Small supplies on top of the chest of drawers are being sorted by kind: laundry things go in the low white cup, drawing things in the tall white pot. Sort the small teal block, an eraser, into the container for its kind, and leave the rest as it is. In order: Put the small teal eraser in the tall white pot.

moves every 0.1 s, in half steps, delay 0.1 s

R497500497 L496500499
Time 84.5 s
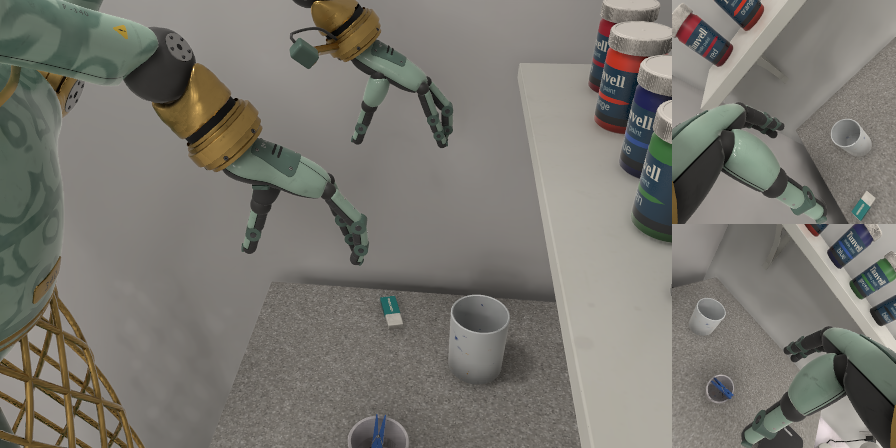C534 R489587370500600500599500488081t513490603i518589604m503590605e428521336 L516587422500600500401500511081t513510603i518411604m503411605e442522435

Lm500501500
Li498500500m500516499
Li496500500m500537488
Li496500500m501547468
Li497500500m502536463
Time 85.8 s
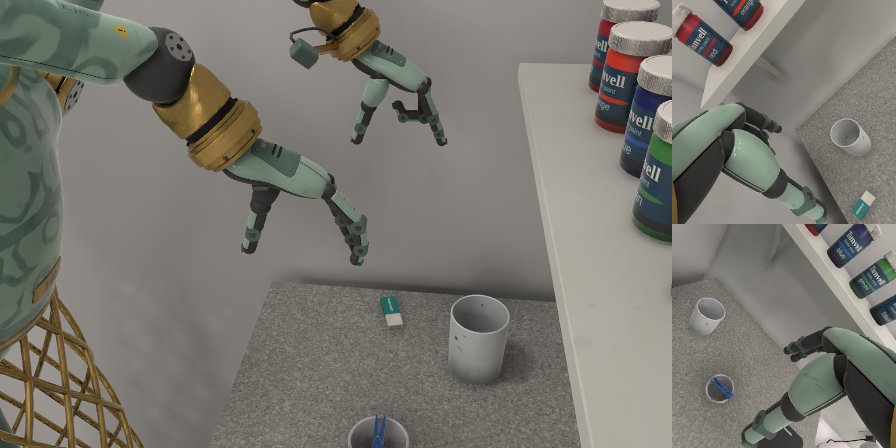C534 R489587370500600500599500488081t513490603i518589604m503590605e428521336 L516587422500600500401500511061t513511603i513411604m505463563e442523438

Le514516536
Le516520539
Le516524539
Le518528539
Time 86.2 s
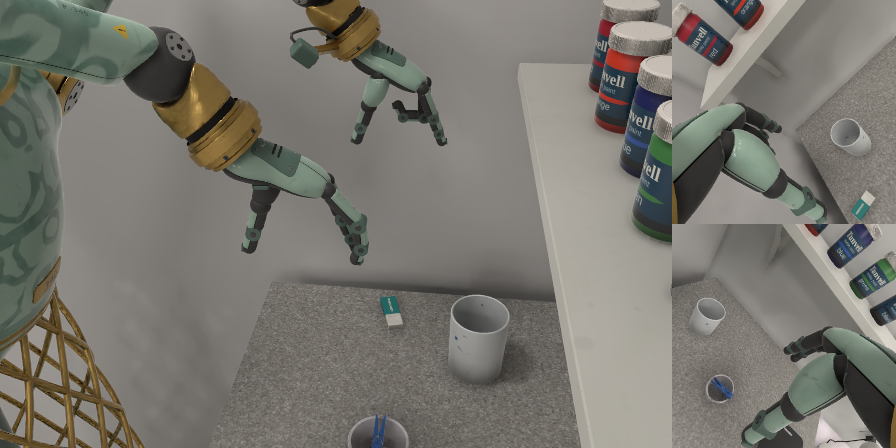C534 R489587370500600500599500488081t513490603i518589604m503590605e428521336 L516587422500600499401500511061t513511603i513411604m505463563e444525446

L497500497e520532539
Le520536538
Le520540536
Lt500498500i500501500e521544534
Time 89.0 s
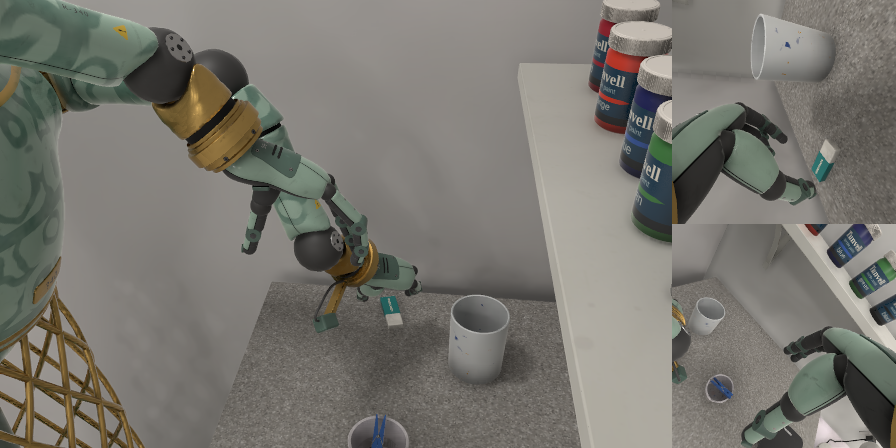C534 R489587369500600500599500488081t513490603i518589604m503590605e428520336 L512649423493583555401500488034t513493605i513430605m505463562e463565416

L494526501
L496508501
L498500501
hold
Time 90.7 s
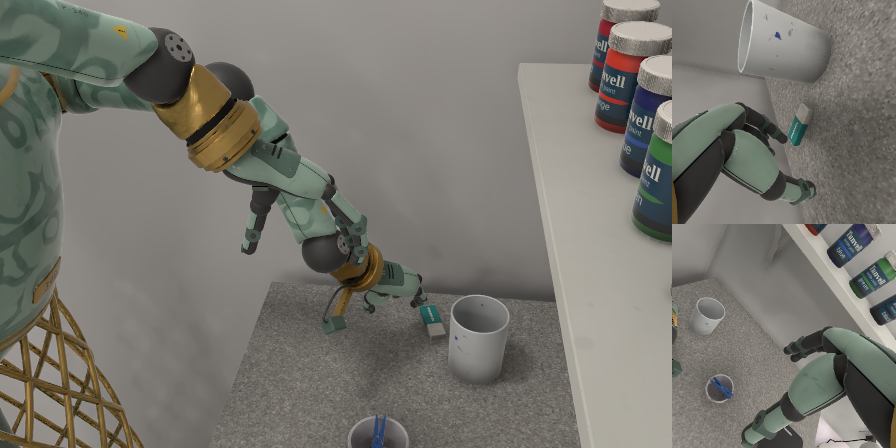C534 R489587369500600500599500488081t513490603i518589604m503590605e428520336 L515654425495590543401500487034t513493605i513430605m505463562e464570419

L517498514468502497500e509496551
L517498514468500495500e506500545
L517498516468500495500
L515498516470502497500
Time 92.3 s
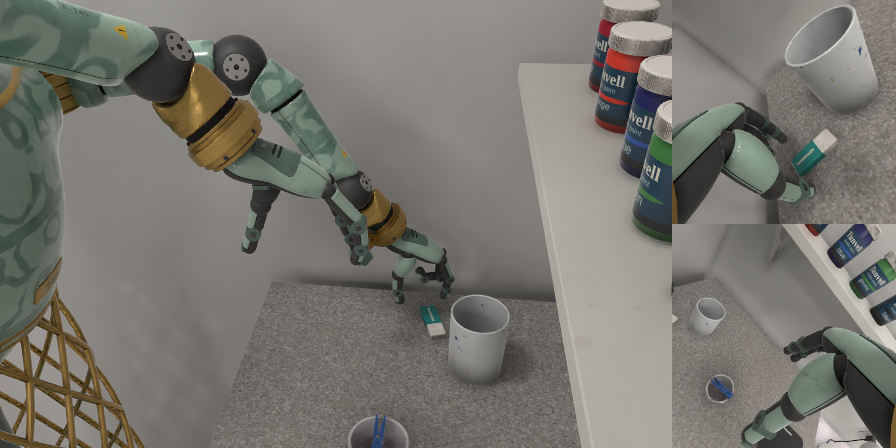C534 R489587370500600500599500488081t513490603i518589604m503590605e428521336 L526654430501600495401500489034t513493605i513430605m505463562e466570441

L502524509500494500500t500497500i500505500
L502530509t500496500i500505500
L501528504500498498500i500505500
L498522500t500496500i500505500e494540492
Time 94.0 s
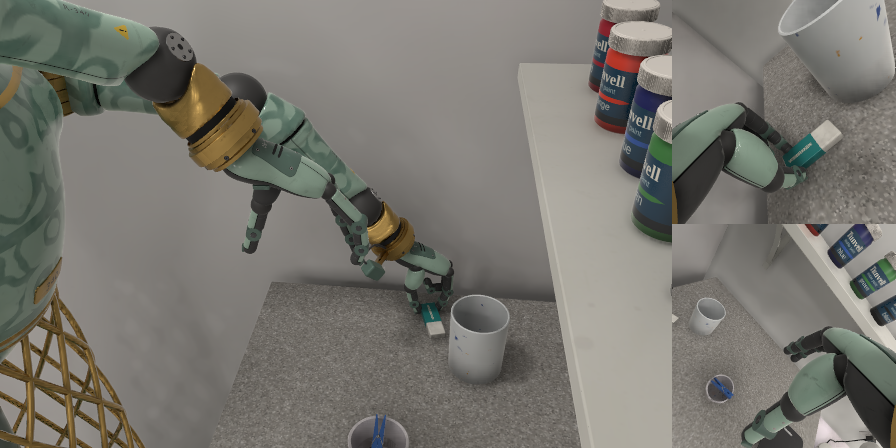C534 R489587370500600500599500488081t513490603i518589604m503590605e428521336 L529661432501600495401500485010t513477605i513448606m505463560e466579435

Re509504498 L486436497507506496500m500500497e502438511
L487436493514514493500e500444516
L490438491521522490500e495448513
L492442492525526489500m500500498e495456505
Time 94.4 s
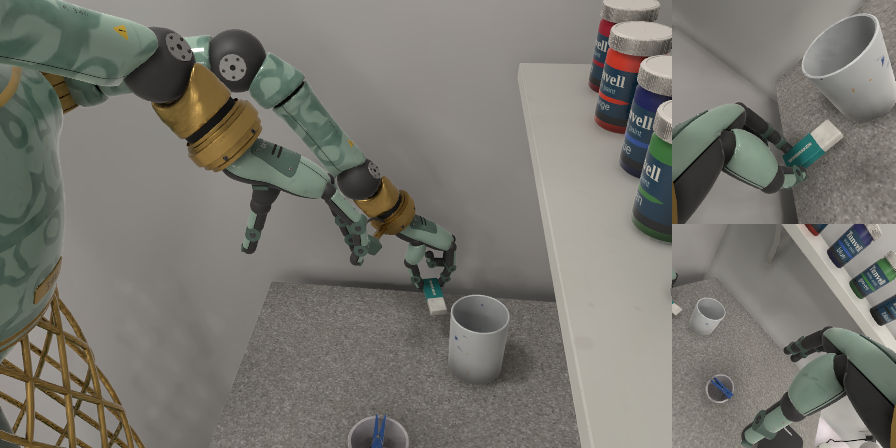C534 R489587370500600500599500488081t513490603i518589604m503590605e428521336 L529648431503600501400503491009t513477604i513448605m505463557e466565437

L494444490525526489500e495462497
L494448488525526489500e494466488
L497452485525526489500t502479493m500500498
L500458484525524489500
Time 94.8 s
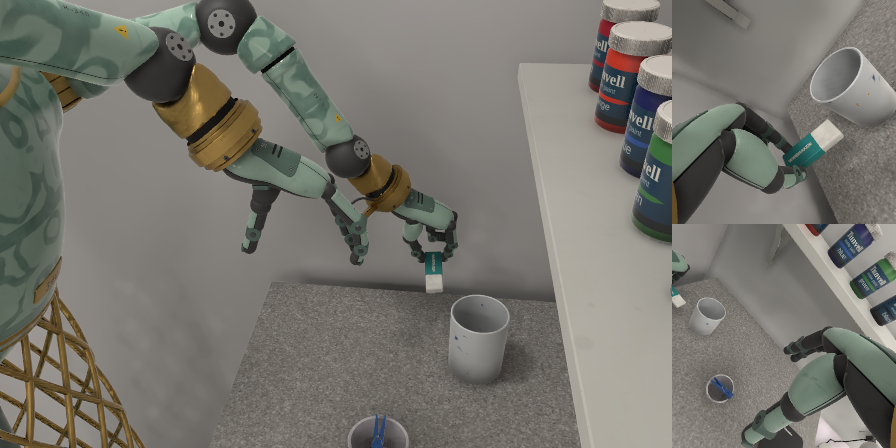C534 R489587370500600500599500488081t513490603i518589604m503590605e428521336 L529636430513598517401511512009t513477604i513448606m505463555e464555438

L503464478525524489500
L506472473525526489500
L509478469525526489500
L512484466525526489500
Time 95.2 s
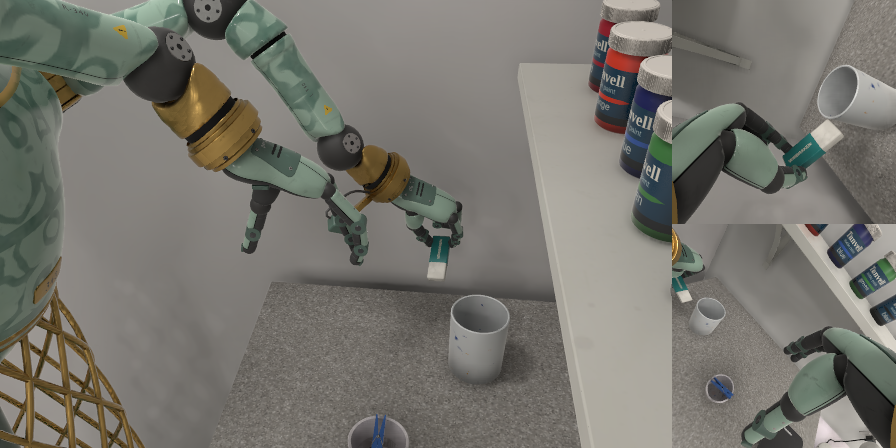C534 R489587370500600500599500488081t513490603i518589604m503590605e428521336 L531628425526591532407515533009t513477604i513448605m505463554e463550434

L513490462525526489500
L516498458523524489500
L518500457523524489500
L516502458523524491500
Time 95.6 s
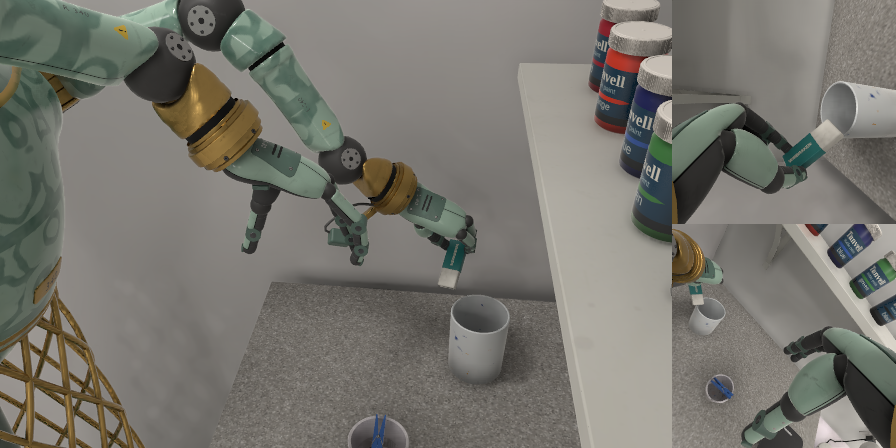C534 R489587370500600500599500488081t513490603i518589604m503590605e428521336 L535625418539582542416514552009t513477604i513448605m505463554e463552427

L513502460521522490500
L512502466516518491500
L508502473514516493500
L504502482510512494500
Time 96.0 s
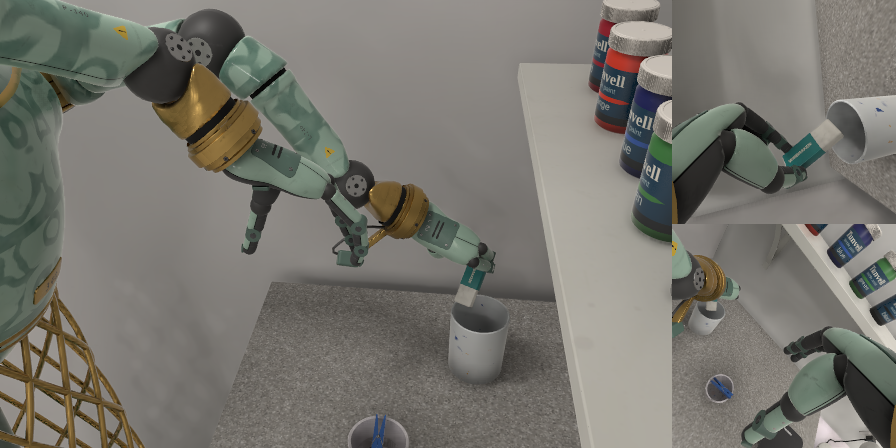C534 R489587369500600500599500488081t513490603i518589604m503590605e428521336 L540625409552572547426509567009t513477604i513448605m505463554e463557420

L502500490507508497500
L499500496
hold
hold
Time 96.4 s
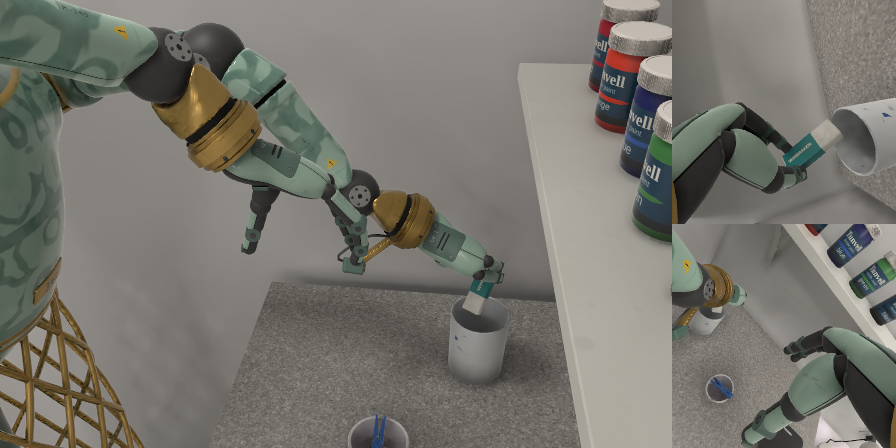C534 R489587369500600500599500488081t513490603i518589604m503590605e428521336 L542626406556568547431507572009t513477604i513448605m505463554e463559418

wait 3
L493498504
hold
hold
L497516503
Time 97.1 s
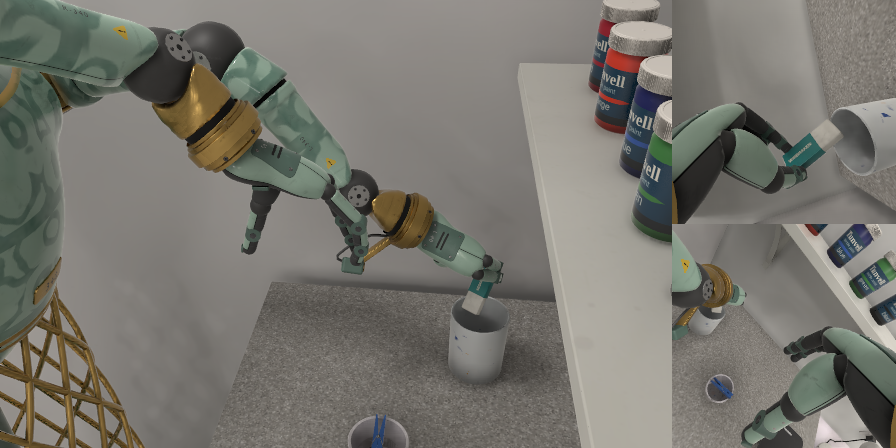C534 R489587369500600500599500488081t513490603i518589604m503590605e428521336 L542625406556568547431507572009t513477604i513448605m505463554e463559418

L499532504
L500544502
L498552501t503478493m500499499
L496550501
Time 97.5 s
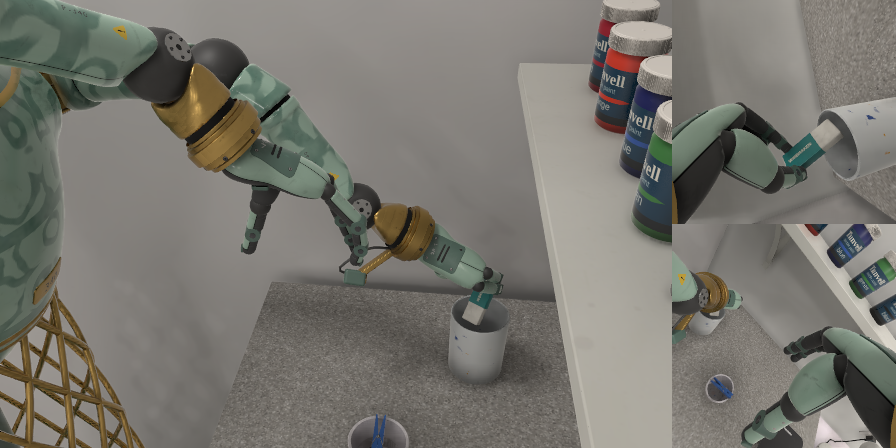C534 R489587369500600500599500488081t513490603i518589604m503590605e428521336 L542632407556568547431507572009t513477604i513448605m505463554e464565419

L493540503
L493530503
L493520503
L493510503
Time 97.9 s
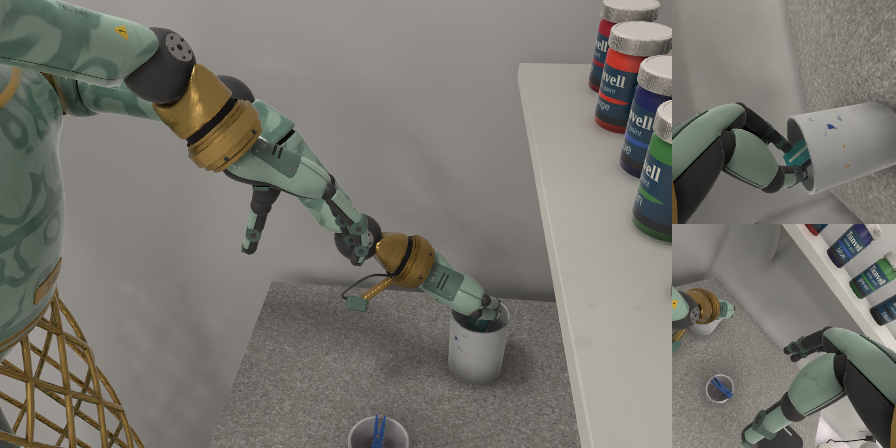C534 R489587369500600500599500488081t513490603i518589604m503590605e428521336 L542641407556568547431507572010t513477605i513448605m505462553e464575419

hold
hold
hold
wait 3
L491496502
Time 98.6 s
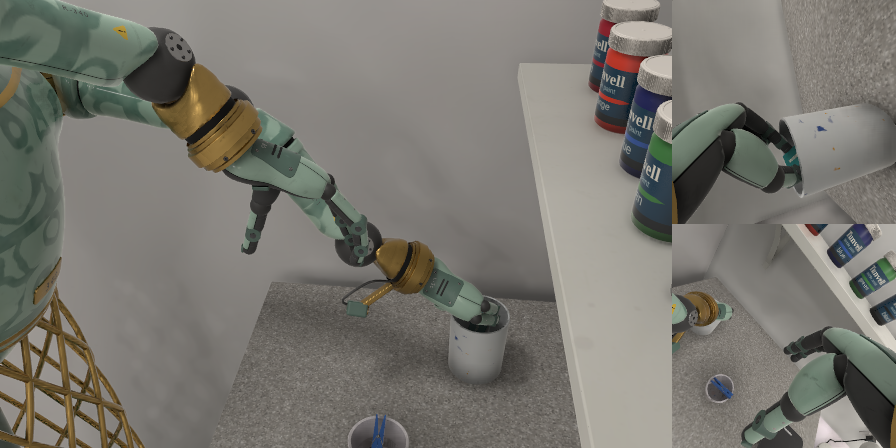C534 R489587369500600500599500488081t513490603i518589604m503590605e428521336 L542643407556568547431507572010t513477605i513448605m505462553e464577419

hold
L493498503
hold
Lt502483495i503516494
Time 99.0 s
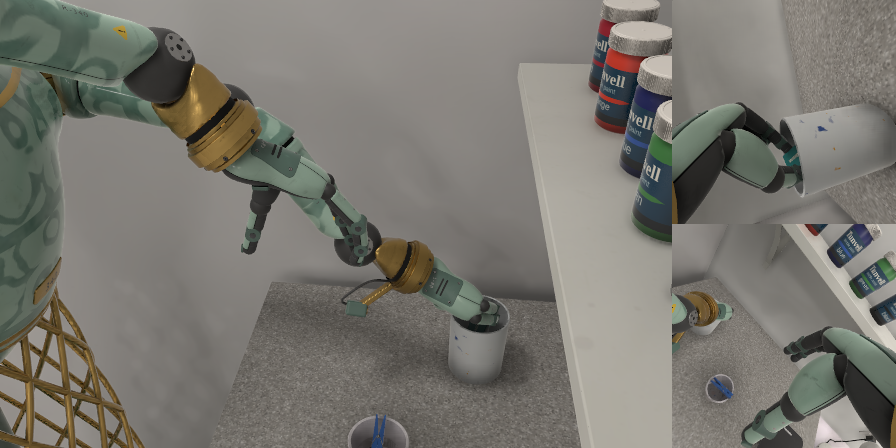C534 R489587369500600500599500488081t513490603i518589604m503590605e428521336 L542643407556568547431507572010t513477605i513448605m505462553e464576419

Lt501494499i501506499
L493500503t500501500i500499500
L493502503t500502500i499498500
L493498503t500503500i499497500
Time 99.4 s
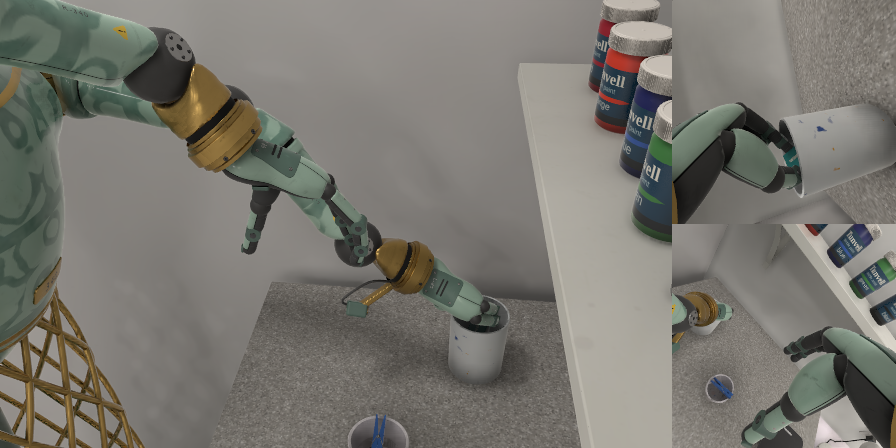C534 R489587369500600500599500488081t513490603i518589604m503590605e428521336 L542643407556568547431507572012t514479605i513446606m505462553e464576419

L493486503t500503500i500497500
L493472503t500503500e500478492
L493460503t499500500i500497500m500500503
L493456503m500500505
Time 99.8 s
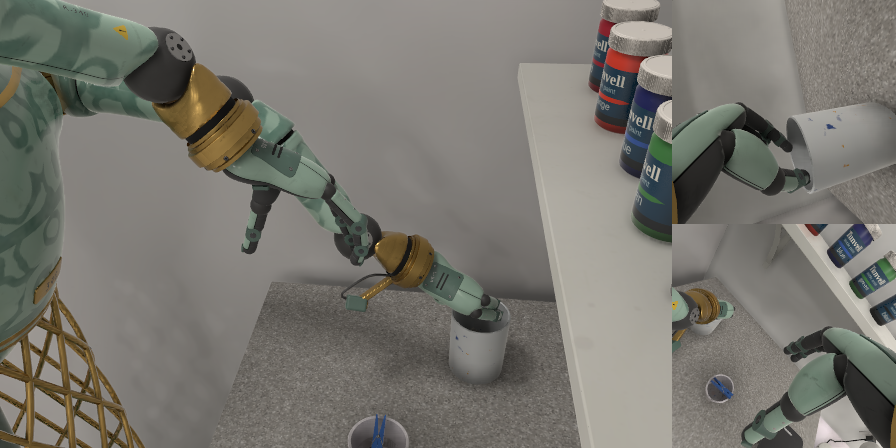C534 R489587370500600500599500488081t513490603i518589604m503590605e428521336 L542639406556568547431507572017t513482605i513443606m505462553e464574418

L493462503t499498500
L493472503m500500504
L495484503m500502504
L495494503m500502504
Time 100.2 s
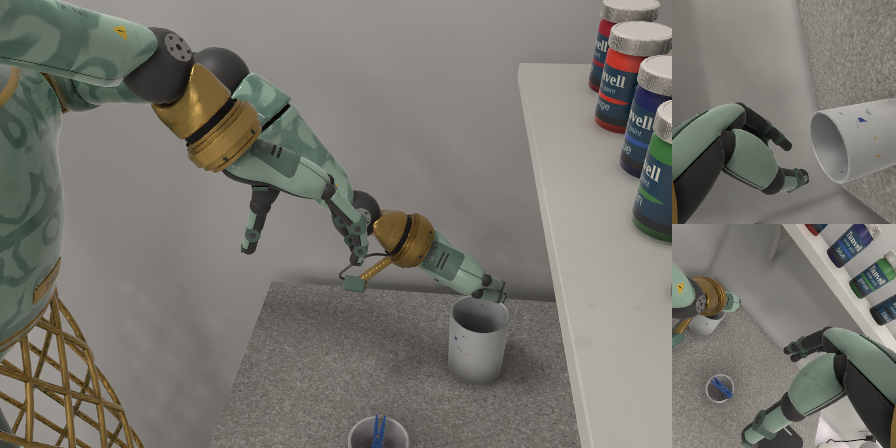C534 R489587369500600500599500488081t513490603i518589604m503590605e428521336 L542632406556568547431507572016t513480605i513441606m505462558e464566418

Lm500501503
hold
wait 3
L496500501
hold
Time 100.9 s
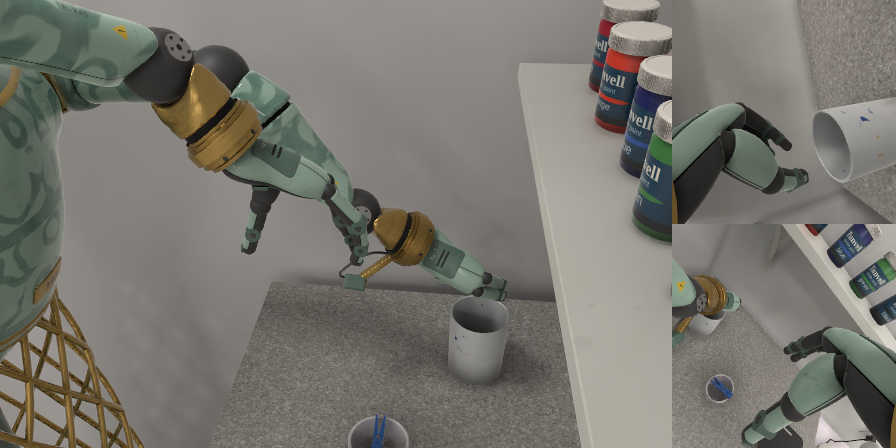C534 R489587369500600500599500488081t513490603i518589604m503590605e428521336 L542632406556568547431507572015t513480605i513441606m505464562e464565418

hold
hold
L493490504496496501500t500507500i499494500
L488482506489494504500t500515500i499485500
L484472507484490507500t500522499i500478499
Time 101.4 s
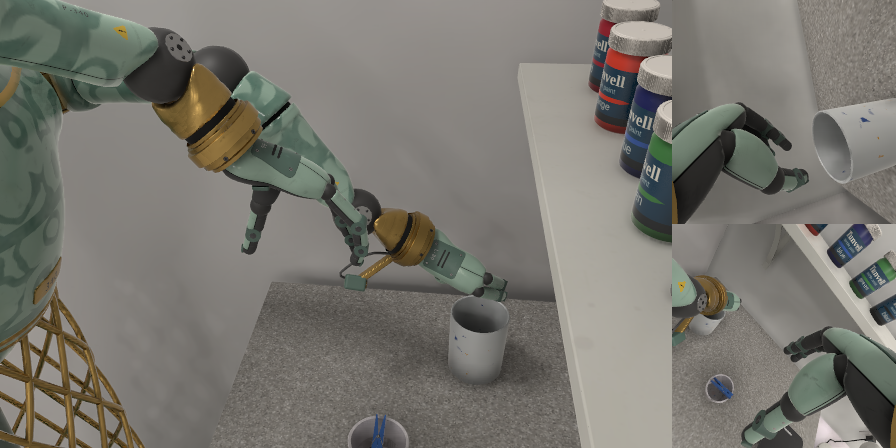C534 R489587369500600500599500488081t513490603i518589604m503590605e428521336 L542632406555569547430508571017t512481605i513440606m505464562e464564418

L482464506480488508500t500524499i500477498
L480458508475486509500t501518498i501484497
L478458507473486510500
L480460508475486509500t500503499
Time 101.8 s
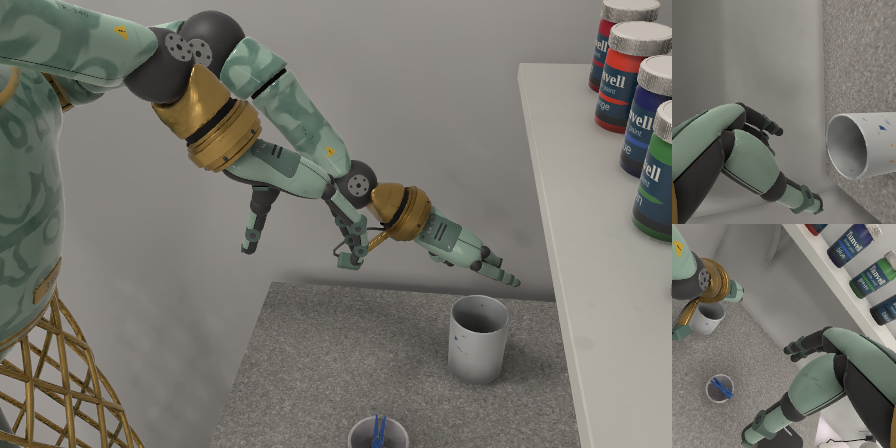C534 R489587369500600500599500488081t513490603i518589604m503590605e428521336 L539625407548578540424514563056t513507604i512413604m505464562e463555421

L482466508480488508500t500501500
L487474505484490507500
L489482504488494506500
hold
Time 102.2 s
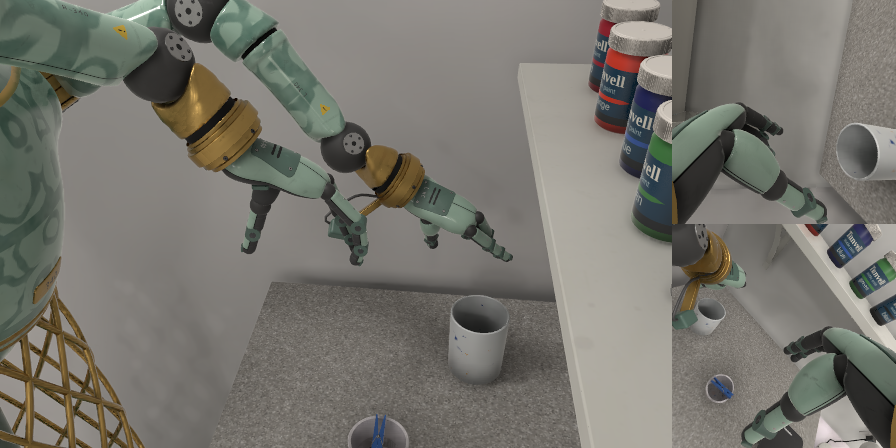C534 R489587370500600500599500488081t513490603i518589604m503590605e428521336 L536617408539587531418518554059t513511603i513415605m505464562e461547425

L496498501
L496500501500498500500
hold
hold
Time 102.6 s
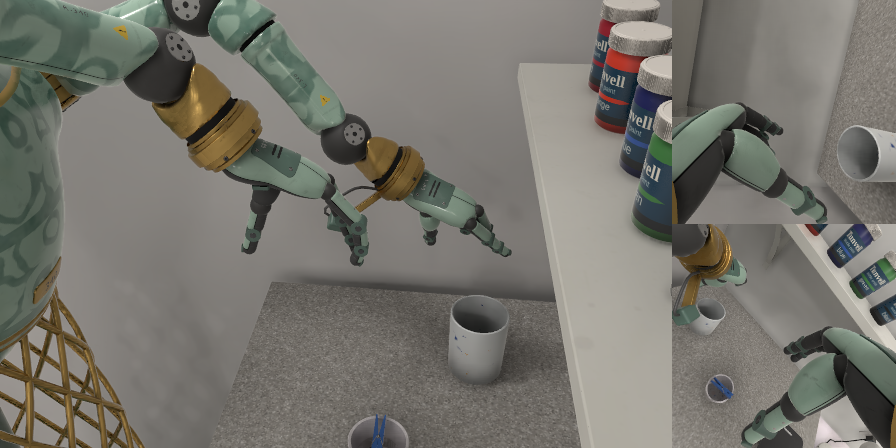C534 R489587370500600500599500488081t513490603i518589604m503590605e428521336 L535616408538588529417519552059t513511603i513415605m505464562e461546426

hold
hold
hold
hold
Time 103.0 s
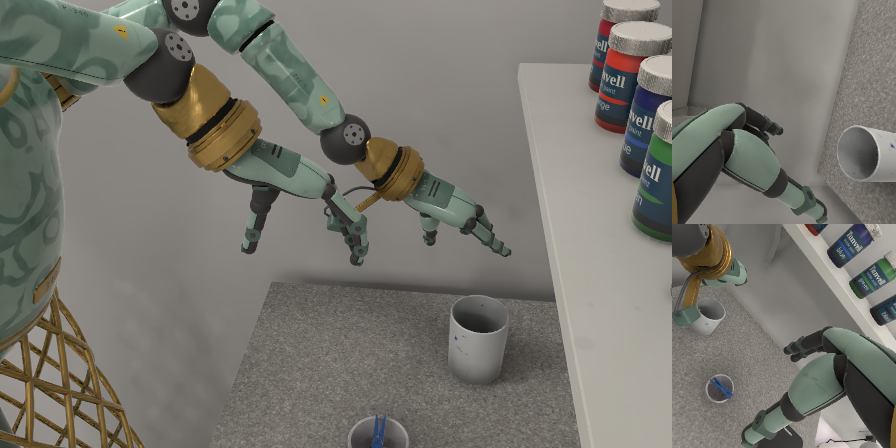C534 R489587370500600500599500488081t513490603i518589604m503590605e428521336 L535616408538588529417519552059t513511603i513415605m505464562e461546425

hold
L496500501
hold
hold
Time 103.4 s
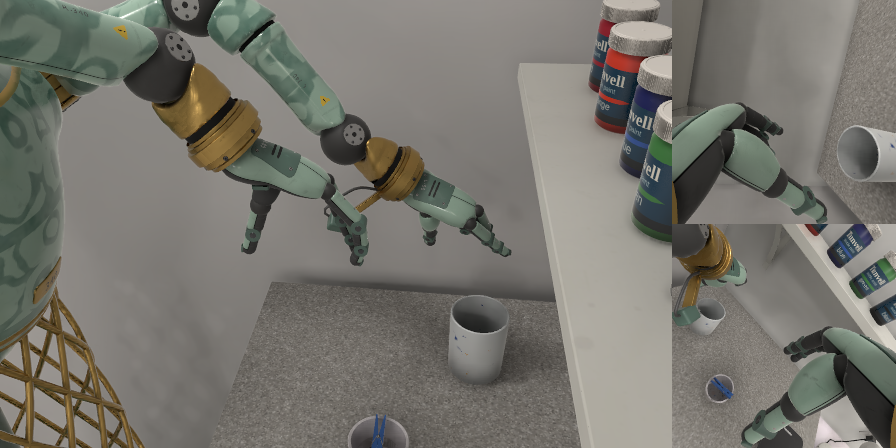C534 R489587370500600500599500488081t513490603i518589604m503590605e428521336 L535616408538588529417519552059t513511603i513415605m505464562e461546425

done
